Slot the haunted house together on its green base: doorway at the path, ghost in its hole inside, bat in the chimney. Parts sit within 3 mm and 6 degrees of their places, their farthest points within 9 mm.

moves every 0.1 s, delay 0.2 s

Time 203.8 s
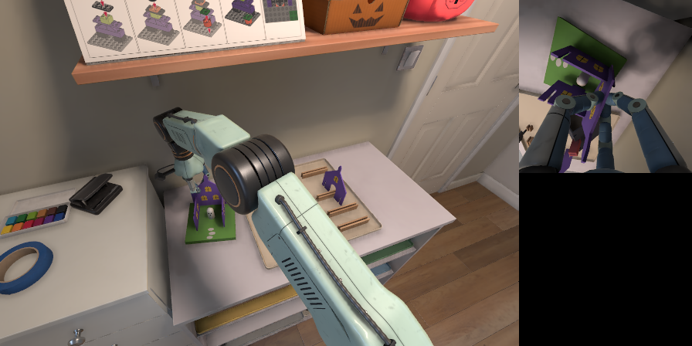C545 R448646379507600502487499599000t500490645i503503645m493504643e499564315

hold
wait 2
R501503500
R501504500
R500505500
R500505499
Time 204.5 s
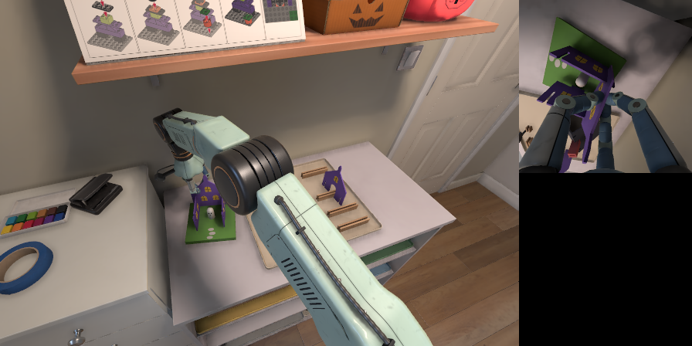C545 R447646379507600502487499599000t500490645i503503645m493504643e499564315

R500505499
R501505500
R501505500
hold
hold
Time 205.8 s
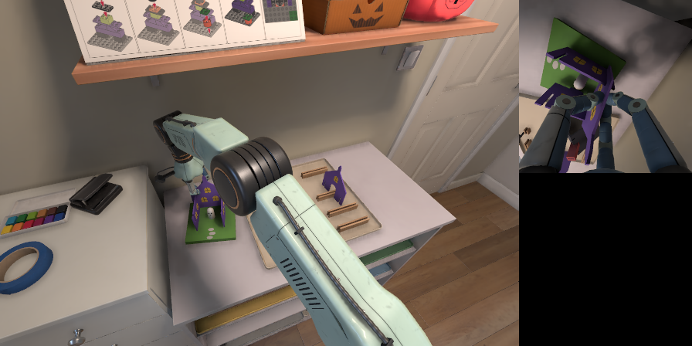C545 R447648380507600502487498599000t500490644i503503645m493504643e498565315

hold
R501504499
R501502499t500517490i477486481m519489486
Rt500506497i491495495m507496496
Rt500499500i501500500m499500500
Rt500497500i502501500m498501500
Rt500495500i504502500m496502500
Rt500490500i513506500m494503501
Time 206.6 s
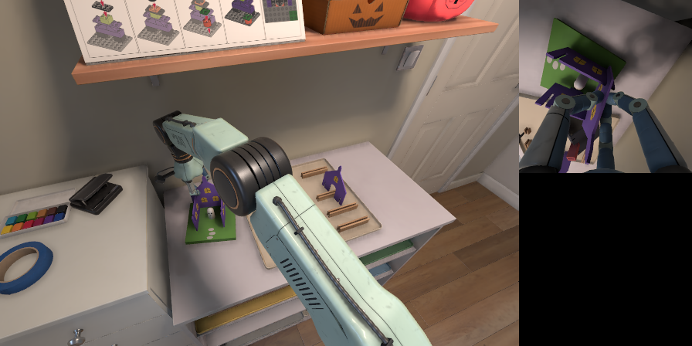C545 R447648379507600502487499599002t500488645i504505646m492506644e498565315

Rt500491501i515507500m493503502
Rt500496502i511505501m494503503
Rt500500501i504502501m496502502
R501500501499500502500i501500501
R501501501499499504500m498501500
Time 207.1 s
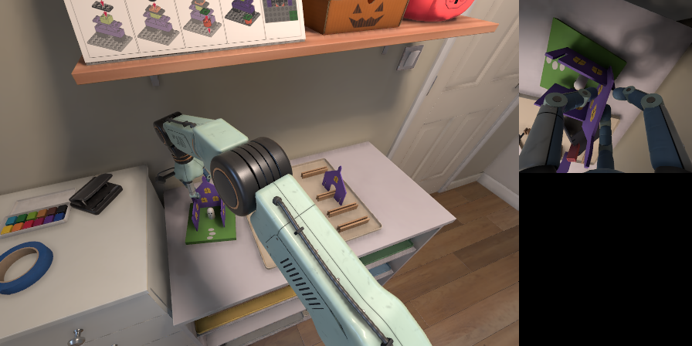C545 R447649379507600502487499599025t500479646i518511646m484509646e498565315

R501501502499499505500
R501501502499499505500
hold
R501500500
R507500500
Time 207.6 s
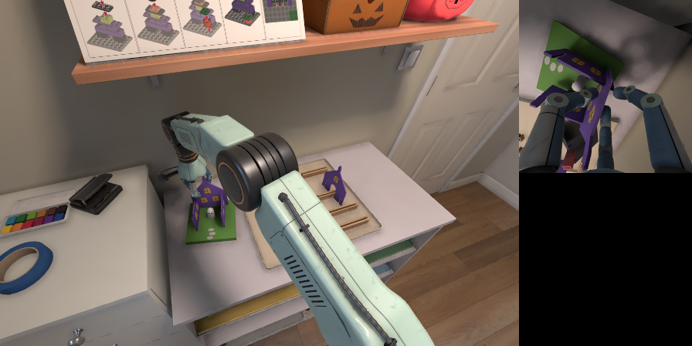C545 R447649380500600500486500599026t500479646i519511647m482511646e501563316

R514499501
R518498502
R519498503
R519499503
R515499502
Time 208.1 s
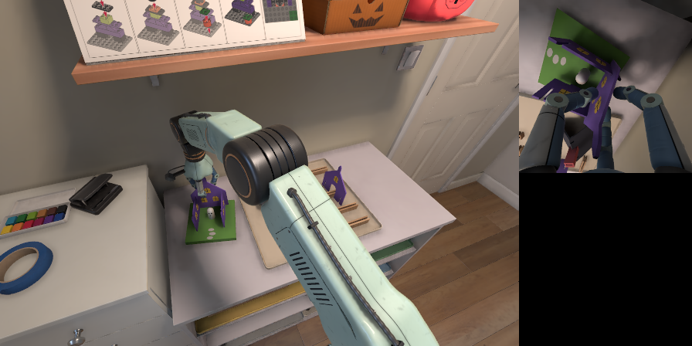C545 R453649380500600500486500599026t500479646i519511647m482511646e503560316

R509499501
R503499500
hold
hold
R500499500500499500500t500504500i496497500m504498500
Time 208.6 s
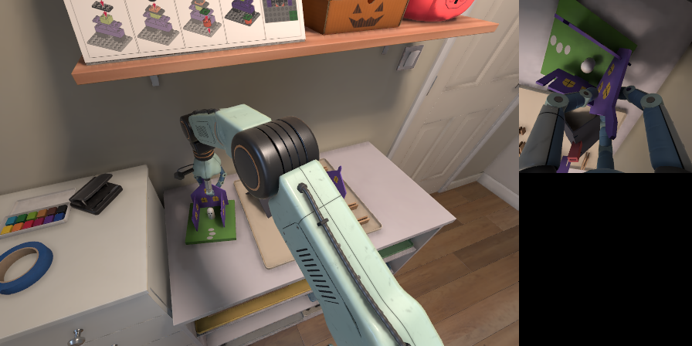C545 R458648381500600500486500599026t500479646i519511647m482511646e507556316

R501498499t500504499i493496497m506497498
Rt500503500i496498499m503498500
Rt500504501i496498501m503498501
Rt500503501i498499501
Rt500504500i497498500m503498500
Rt500505500i495497500m505497500
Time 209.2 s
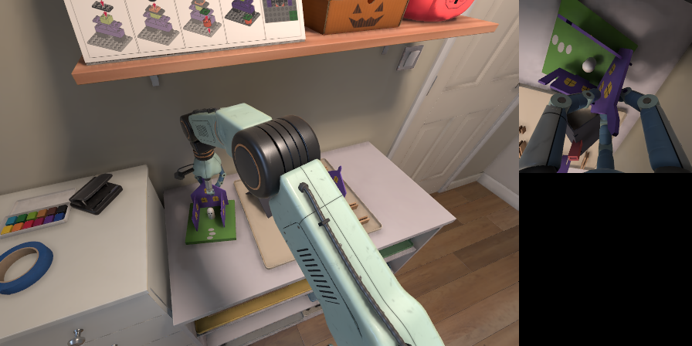C545 R459648381500600500485500599016t500484646i514508646m486508646e507555316

Rt500505500
Rt500500499i496497500m504497500
Rt500499499i495497499m505497499
Ri494497499m501499499
Rt500513494i487492491m513493491
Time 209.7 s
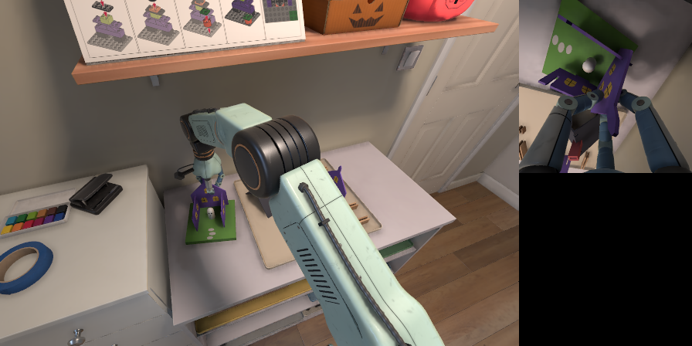C545 R459647381500600500485500599006t500488647i509505647m490506647e507555316

Rt500523487i477486481m524486481
Rt500528482i471482472m531482472
hold
Rm529483474
hold
Rt500525484
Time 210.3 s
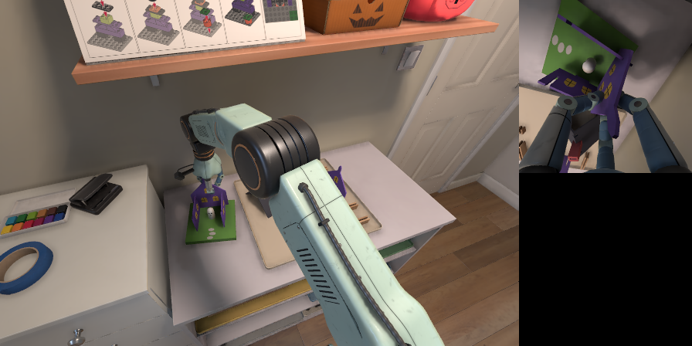C545 R459648381500600500485500599000t500490646i505504646m495504645e507556315

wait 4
R500500500
R501501499
R501502499
R502503499
R502504499
R501505499i472482473
hold
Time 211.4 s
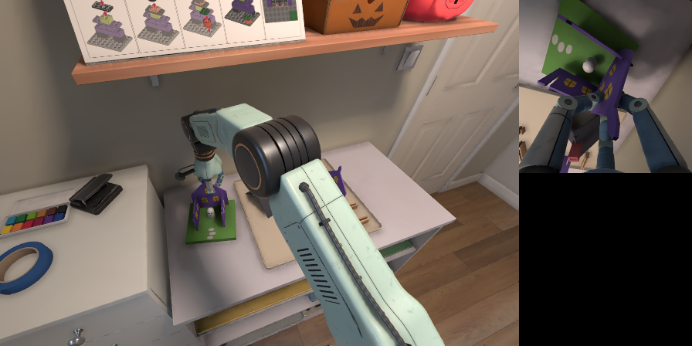C545 R459648381500600500485500599000t500491646i505504646m495504645e507555316

R500504499500500500500
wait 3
R500505499
R501506498
R501507498
R500508498
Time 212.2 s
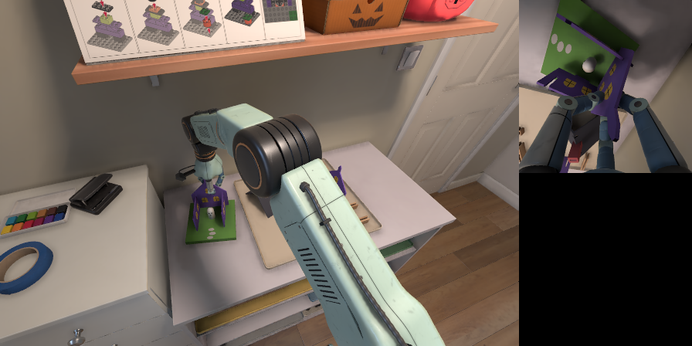C545 R459649381499600501485499599000t500491645i505504645m495504645e508555316

R500508498
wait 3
R499508498
R499509498
hold
R498510498
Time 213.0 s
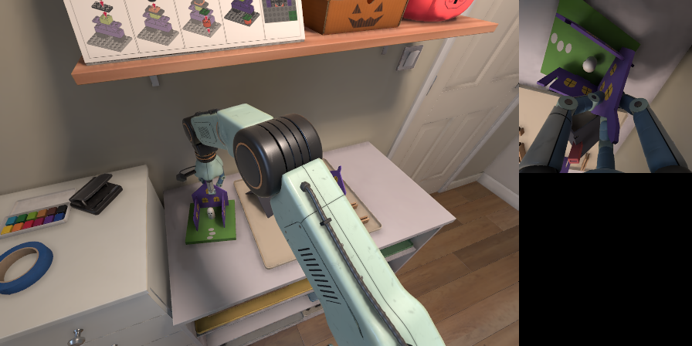C545 R460649381499600501485499599000t500491645i504504645m495504645e508555316

R498510497
R498510497
Rt500524484
hold
R498509498
hold
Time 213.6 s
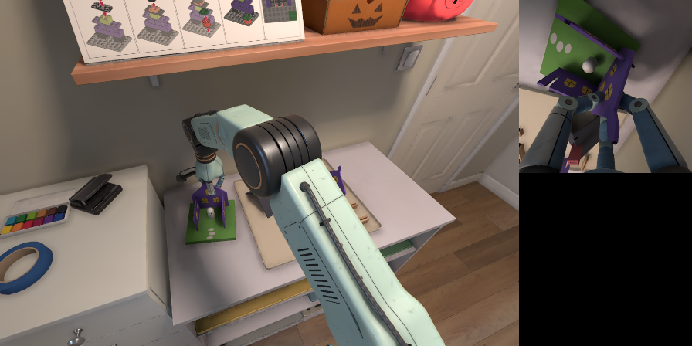C545 R459650381499600501485499599000t500491645i504505645m494505645e507555316

hold
R498510498
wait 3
R499507498
R499505499t500519488i478486481m523486481
R500503500t500507497i492495495m509495495
R500501500500500500500t500499500i501500500m499500500
R500501501t500497500i502501500m498501500
R500501501t500496499i504502499m496502499
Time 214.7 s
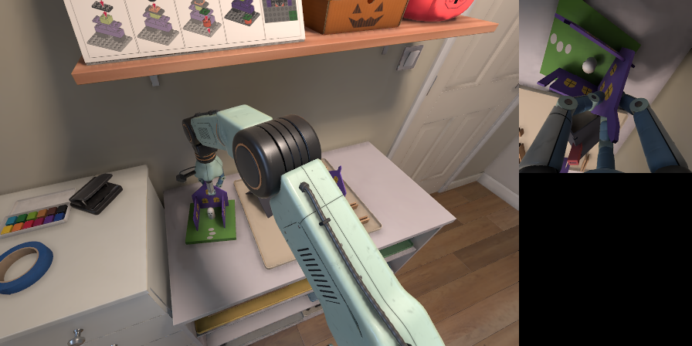C545 R460650381499600501485499599000t500491645i505505646m494505645e507555316

R500500501t500489500i510505500m491504500
R499500501t500488501i510504501m491504501
R500500501t500494501i508503501m493503501
R501498501m496502501
R506491501t500502500
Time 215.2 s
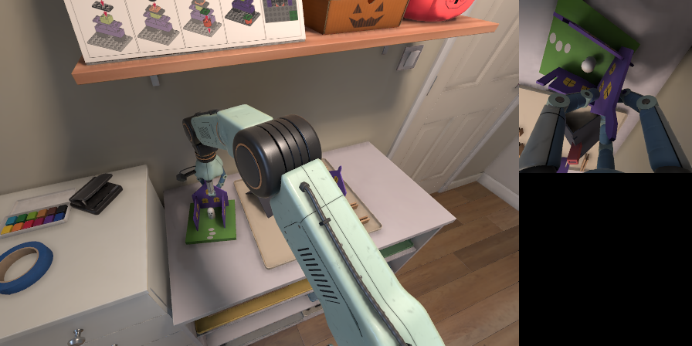C545 R460650381499600501485499599020t500479646i514509646m486509646e508555316

R512484501i501500500
R516479502
R517477502m499500500
R516480501
R513484498t500504500i496498500m504497500
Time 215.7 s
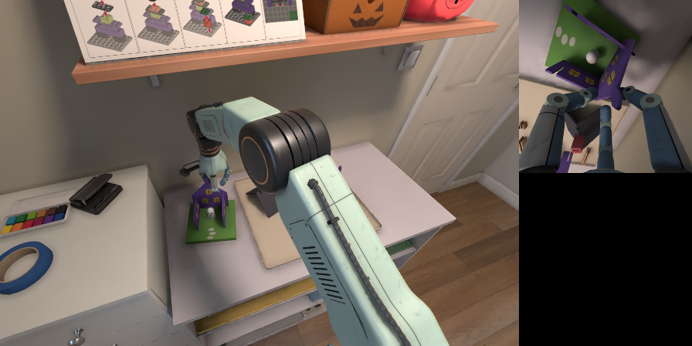C545 R464644382499600501485499599025t500479646i518510646m483511646e511551315

R510491489
R506499480t500504500i496498500
R502507475t500504500i496497500m504497500
R499512476t500504500i496497500m504498500
R497515481t500504500i496497500m504498500
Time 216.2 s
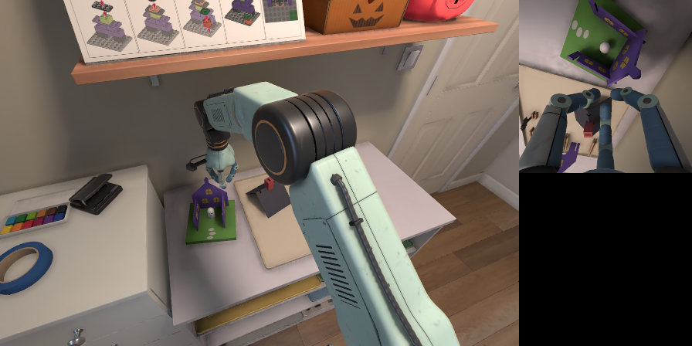C545 R470637378499600501485499599017t500483646i514509646m486508646e515543310

R497516486t500504500i496498500m505498500
R498516489t500504500i496498500m504497500
R499515491t500504500i496498500m504497500
R499511495t500504500i495497500m505497500
R499507499t500504500
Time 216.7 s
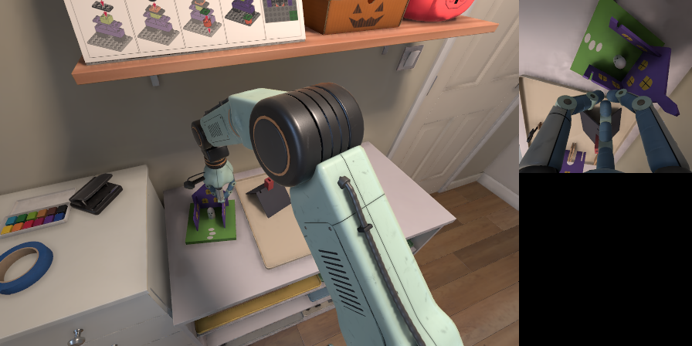C545 R470645368499600501485499599004t500490646i509505647m491505647e515540307

R500505500t500503499i496498498m505498498
R500503500t500505498i493496496m507496496
R500502500m507496496
R500502500
hold
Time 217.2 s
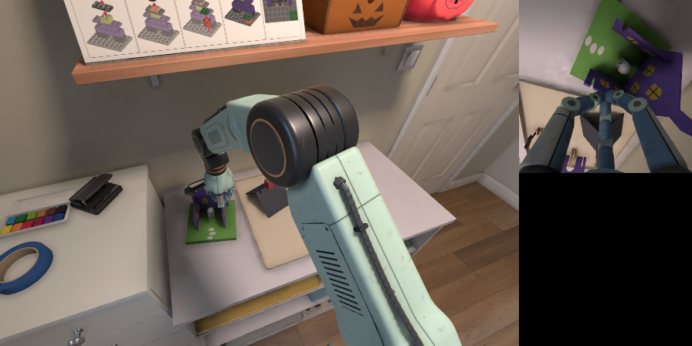C545 R469649367499600501485499599000t500492647i507504647m494504648e514541308

hold
hold
R500502500
R500504500
R500505499
R500506499t500513493i482490488m518490488
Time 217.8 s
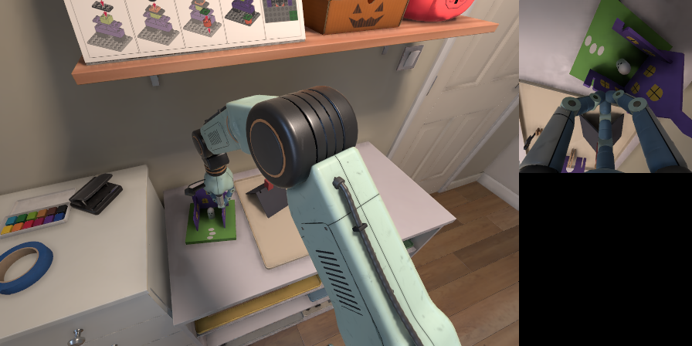C545 R469649367499600501485499599000t500492647i506504647m494503648e514541308

R500506499t500522485i472483476m529483475
R500507499t500526481i467480468m534480468
Ri467481469
hold
Rt500524483
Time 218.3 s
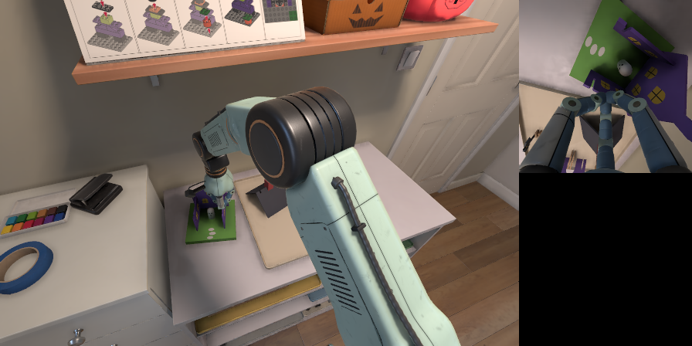C545 R469651367499600501485499599000t500495645i506504647m495504647e513541308

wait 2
R500496500
R502488501m532481469
R511485504500504500500t500515490i477486480m523486480
R523490506500508500500t500497498i498498494m503498494
R535492510500512500500t500484501i513507499m487507499
R544491514500515500500t500484502i514508501m486508501
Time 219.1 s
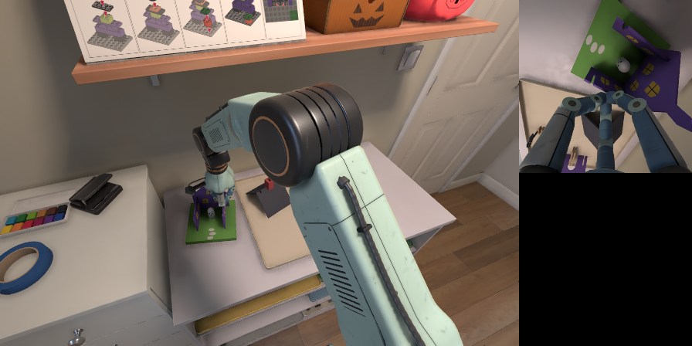C545 R471647367499600501487499599000t500495645i505503647m495503647e515539307

R548491515500517500500t500488502
R549491515500518500500
R549491515500518499500m497502500
R548491515500517499500t500499500i501501500
R549491515500517500500
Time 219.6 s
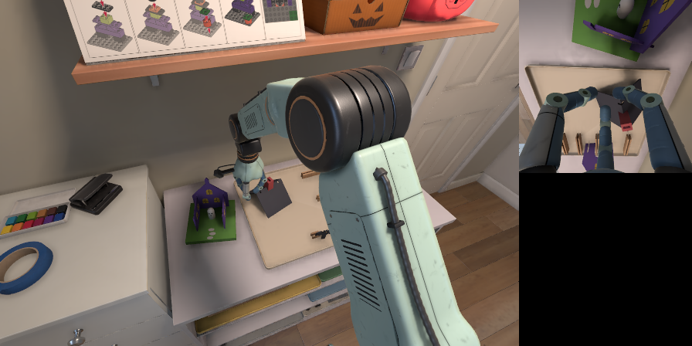C545 R494642375499600501515499599027t500478647i519511647m481511647e526534308

R549490515500517500500
R549490515500518499500
R548491515500518499500
R548491515500517499500
R549491515500517499500
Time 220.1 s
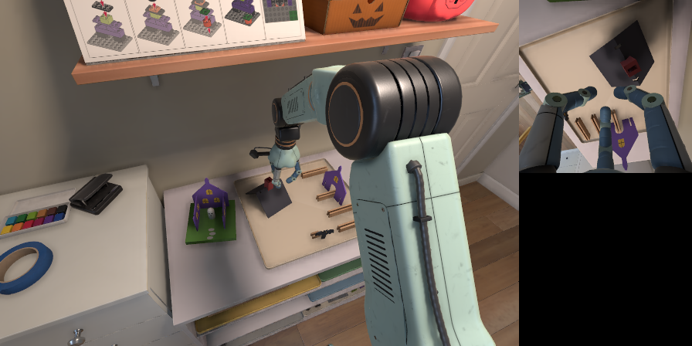C545 R520637384499600501546499589030t500477647i520511647m480512646e537533309

R549491514500517500500
R548491514500517500500
R549490515500518499500
R548491515500517499500
R545492514500516499500
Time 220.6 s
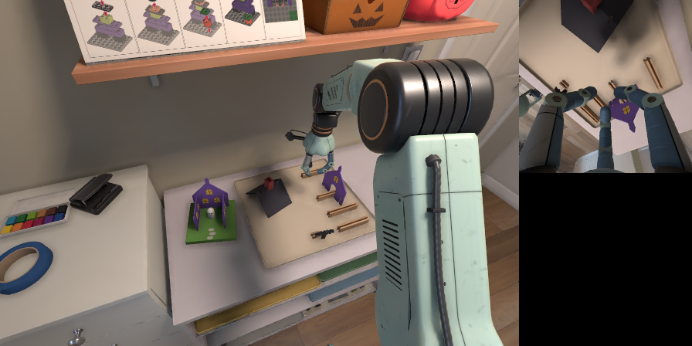C545 R546632392499600501572500569030t500477647i520511647m480512646e548534313

R540495512500514500500
R529501509501511500500
R519506506501507499500
R509505503500503499500
hold
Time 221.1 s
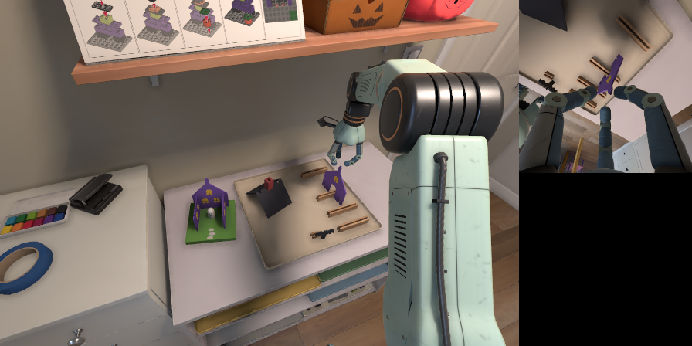C545 R568629399500600501589500546030t500477647i520511647m480512646e557539318

R500500500
hold
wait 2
R500500501
hold
hold
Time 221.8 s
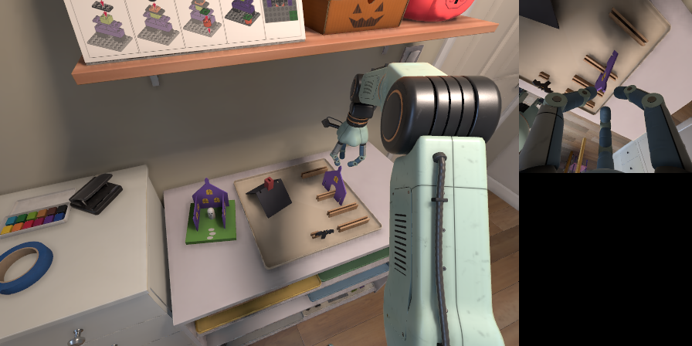C545 R571630400500600501590499544030t500477647i520511647m480512646e558540319

hold
R499513500
R500528500
R500538500
R500539500t500505500i496498500m504498500
R500532500
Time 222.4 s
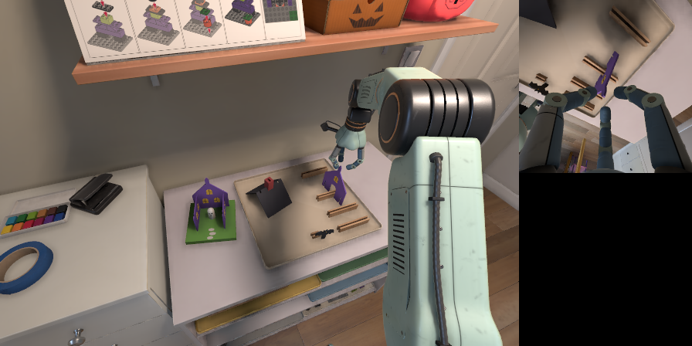C545 R571636401500600501590499544030t500477647i520511647m480512646e558542320

R500524499t500505500i496497500m504498500
R500514500t500505500i496497500m504497500
Rt500505500i496497500m504497500
R500500500t500505500i495498500m504497500
Rt500505500i495498500m505498500
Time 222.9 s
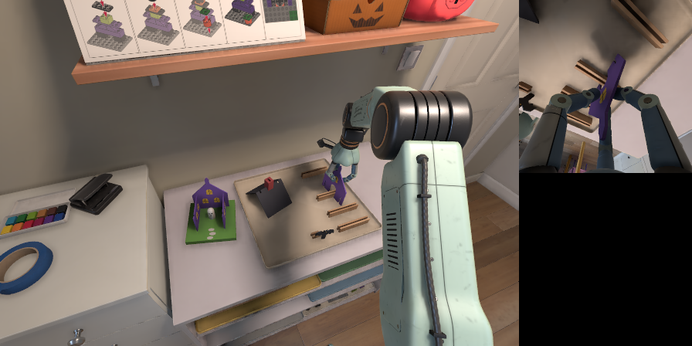C545 R571651401500600500590499544019t500483647i515509647m484509647e559548325

Rt500505500i495498500m505498500
Rt500505500i495497500m505498500
Rt500500499i499499499m505497499
R500499500t500499499m506496499
R500491500m506496499
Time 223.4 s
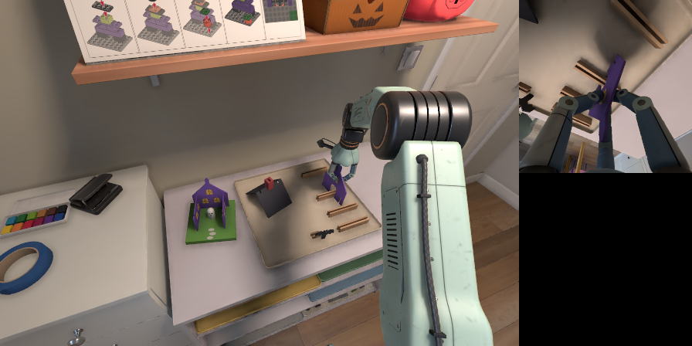C545 R571651401500600501590499544007t500489648i510506648m490507647e559548325

R500481500t500506498i495497498m503498498
R500477500t500510496i491494496m506496495
R500479500t500512495i488492494m509494493
R500487500m509493493
Ri491493494
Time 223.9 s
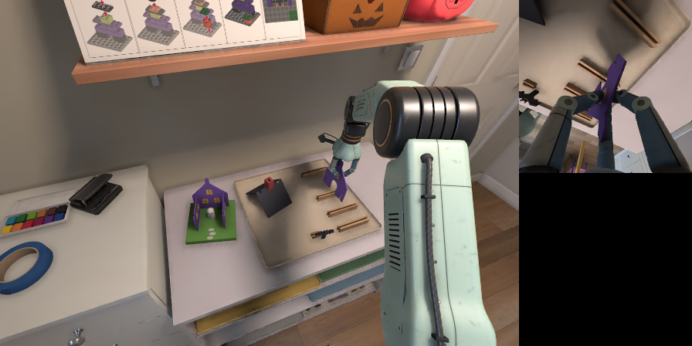C545 R571644401500600501590499544003t500489647i508505646m493505647e559545323

R500500500
Ri491492494m508492494
R498500499t500513493i488490491m511490492
R490498493500497500500t500521487i479485482m521485483
R480496486500493500500t500527481i471481473m528481474
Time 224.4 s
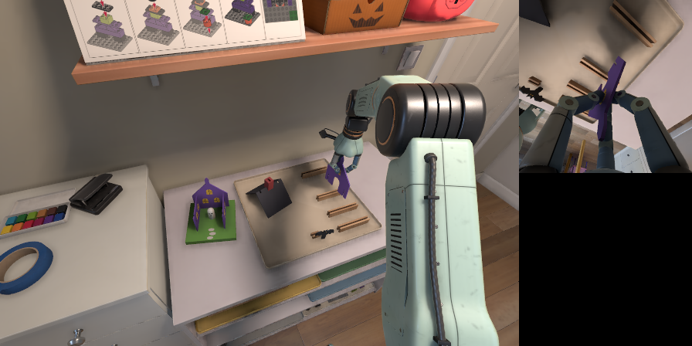C545 R571641401500600501590499544001t500490647i507505646m494505646e558544322

R469493479500489500500t500527481
R461492474500486501500
R457491472499485501500t500526482i473481474m527481475
R457491472499485501500i473480474
R457491473499484501500
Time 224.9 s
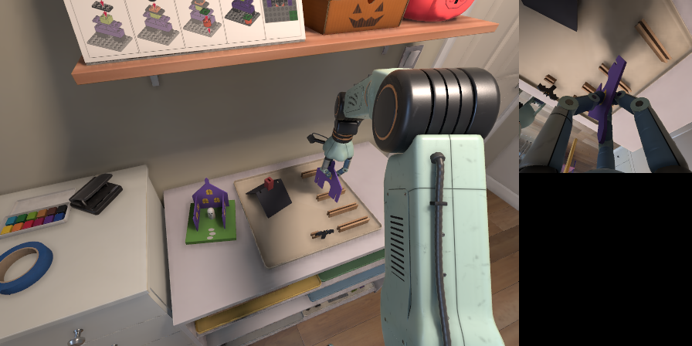C545 R558639392500600501582499557000t500491646i505505645m495504645e552536315

R456491474499484501500
R455492476499485501500
R453492477499485501500m526480475
R452491479499484501500
R451491481500484501500
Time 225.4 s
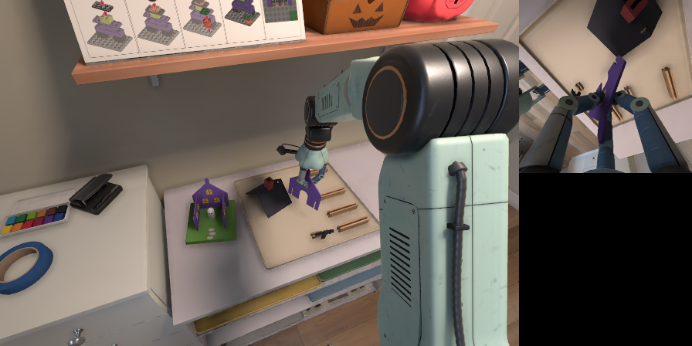C545 R535634377499600500562500578000t500491646i505505645m495504645e543527303

R451492484500485501500
R450491486499485501500
R449491489499485501500
R449492491499484501500i474479474m525480475
R450493493500484502500
